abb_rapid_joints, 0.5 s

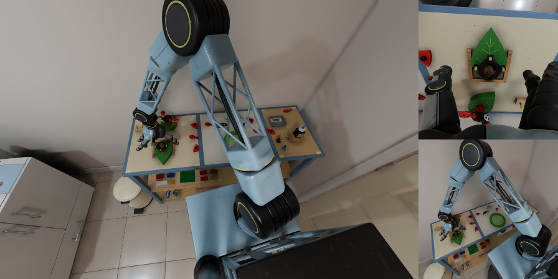R joints -15 42 24 112 -31 31 -22, 567 339 965, 0 1 -100, 15 99 1, 152, tips 0 -93 176, 30 122 159, 0 90 178, -30 123 158. Torso joints 633. Camera 9 186 1771, 53 -14 -84, -25 -97 0
MoveAbsJ [-14.6,42.4,23.9,112.2,-30.8,31.3,-21.6], vmax, fine, tool0;
g_MoveTo 152.3;
Set_thumb [0.0,-92.7,176.0];
Set_index [30.3,122.4,159.1];
Set_middle [0.0,90.3,178.0];
Set_ring [-30.3,123.4,158.2];
Set_torso [632.5];

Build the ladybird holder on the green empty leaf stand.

MoveAbsJ [-7.0,35.3,19.4,119.7,-23.0,28.3,-12.8], vmax, fine, tool0;
Set_index [30.3,125.8,155.8];
Set_middle [0.0,89.9,177.9];
Set_ring [-30.3,125.4,156.7];
